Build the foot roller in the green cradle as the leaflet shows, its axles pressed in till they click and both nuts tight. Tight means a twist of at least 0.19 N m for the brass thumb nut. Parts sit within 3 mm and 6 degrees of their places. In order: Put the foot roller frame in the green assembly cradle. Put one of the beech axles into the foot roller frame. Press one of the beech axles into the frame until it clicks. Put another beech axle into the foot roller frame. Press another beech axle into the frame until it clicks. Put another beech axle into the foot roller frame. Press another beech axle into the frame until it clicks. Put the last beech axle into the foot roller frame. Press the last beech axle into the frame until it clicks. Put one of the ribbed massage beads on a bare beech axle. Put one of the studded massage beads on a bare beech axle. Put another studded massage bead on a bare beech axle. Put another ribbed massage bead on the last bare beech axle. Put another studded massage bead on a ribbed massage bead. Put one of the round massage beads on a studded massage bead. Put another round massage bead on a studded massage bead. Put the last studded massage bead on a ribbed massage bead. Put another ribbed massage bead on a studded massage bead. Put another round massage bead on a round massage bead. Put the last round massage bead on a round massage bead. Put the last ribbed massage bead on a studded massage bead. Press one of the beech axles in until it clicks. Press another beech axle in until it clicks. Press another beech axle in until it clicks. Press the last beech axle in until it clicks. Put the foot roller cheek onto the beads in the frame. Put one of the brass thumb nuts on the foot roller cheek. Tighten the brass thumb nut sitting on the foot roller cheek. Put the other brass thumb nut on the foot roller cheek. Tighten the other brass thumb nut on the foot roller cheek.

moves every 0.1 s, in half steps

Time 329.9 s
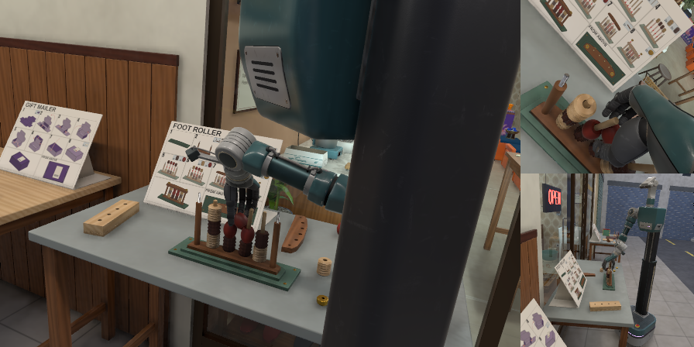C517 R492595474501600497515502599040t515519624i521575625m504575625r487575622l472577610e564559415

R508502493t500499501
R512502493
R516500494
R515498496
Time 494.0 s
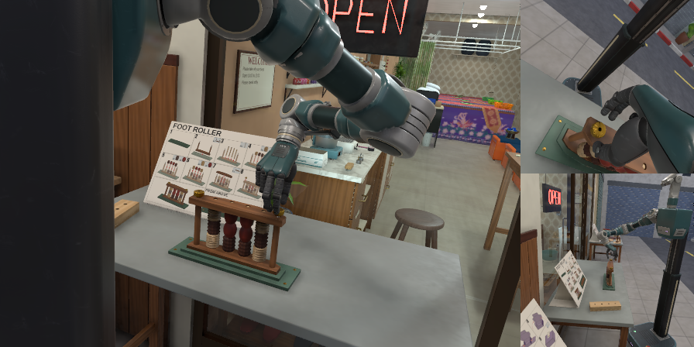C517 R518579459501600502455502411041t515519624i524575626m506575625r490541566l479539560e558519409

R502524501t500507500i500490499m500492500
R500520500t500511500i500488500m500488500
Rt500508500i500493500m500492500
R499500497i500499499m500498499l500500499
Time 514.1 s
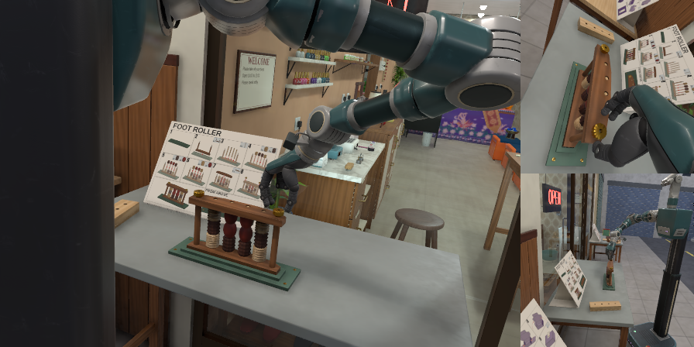C517 R518579458503600497427504568042t515519624i523575625m506575625r490540566l479539560e574495381

R496498500502426501500
R496498498500414500500
R499500497500398500500
R499500497500384500500
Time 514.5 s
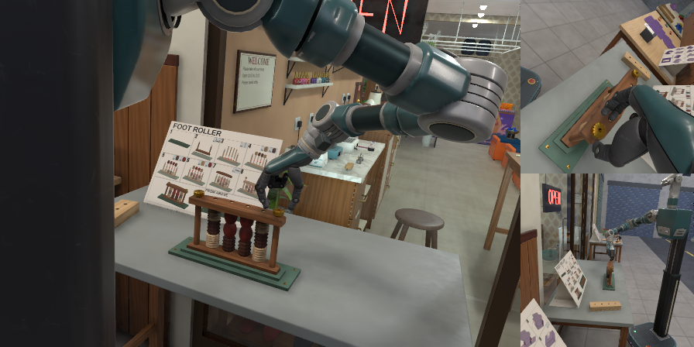C517 R518579458503600500400503508042t515519624i523575625m506575625r490540566l479539560e569509387

R498500499499380497500
R498500499499380497500e460538589
R499500497499380497500
R499500497499390497500e466510570
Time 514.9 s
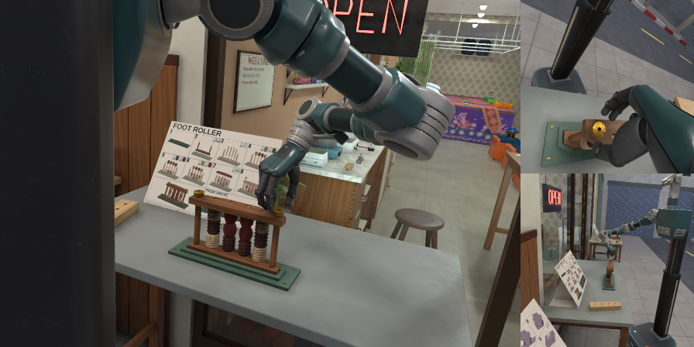C517 R518579459501600503429502430042t515519624i523575625m506575625r490540566l479539560e561519403

R497500496500408496500e478492560
R499500497500440496500
R502500496499472497500e498488519
hold
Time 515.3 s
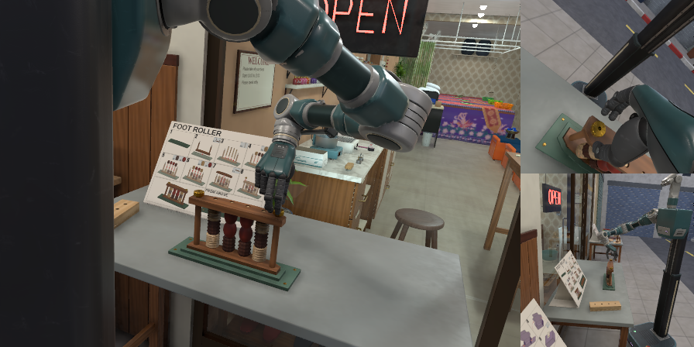C517 R518579459501600503468503405042t515519624i523575625m506575625r490540566l479539560e558517412

hold
hold
hold
R497512501t500502500i500497500m501497500
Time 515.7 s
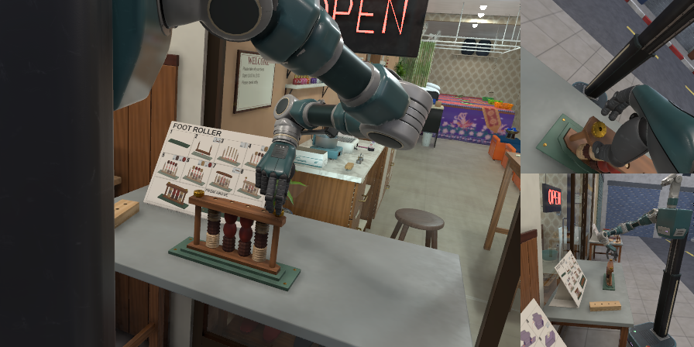C517 R518579459501600503468503405042t515519624i523575625m506575625r490540566l479539560e558517412

R499524502t500508500i500491500m501492500
R500520500t500511500i500488500m500489500
R498506499t500510500i500492500m500490500
Rt500502500i500494500m500495500
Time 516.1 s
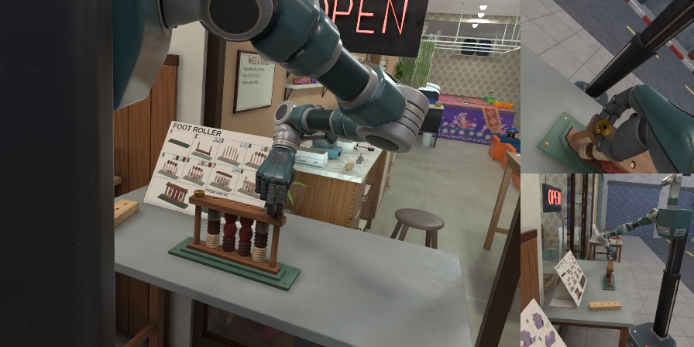C517 R518583459501600502468503405022t515528624i524566626m506565625r490540566l479539560e557518412

Ri500501499m500501500
Rt500503499i500496499m500498499l500500499
R498500499502504501500t501509498i499494498m500496498r500500497l500500497
R498500499502524501500t501513497i499491498m500493498
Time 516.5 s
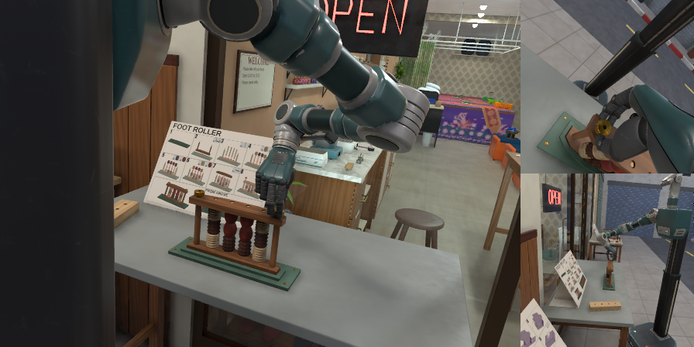C517 R518583459501600503467503406021t515529624i524565625m507564625r490540565l479539559e558518412

R499498497500548500500r500500497l501500497
R501498498500570500500i499491498m499494498r500500497l501501497
R501498498500586500500
R502498496502594501500r500500497l500500498
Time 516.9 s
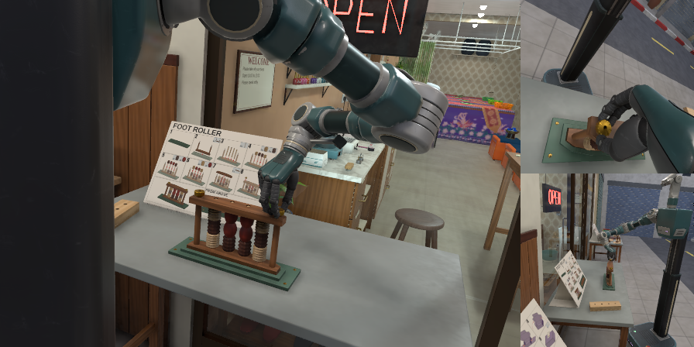C517 R519583459503600502423503436018t514530624i524563625m506563625r490540561l479540555e562517405

R502498496502594501500t503512497i498493498r500500497l500500498
R502498496502594501500
R502496496502594501500t504512497r500501498l500501498
R502496496502596501500e535432446
